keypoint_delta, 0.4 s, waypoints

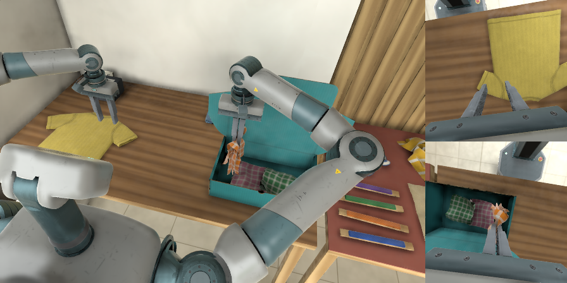R 102 654 665, 0 100 0, -97 0 24, 3. L -384 727 846, 0 100 0, -97 0 24, 51. Base. Camera 840, 2 70 71, 100 -3 0

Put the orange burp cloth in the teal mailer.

R502539499504500499495500501 L500500500 B500500500
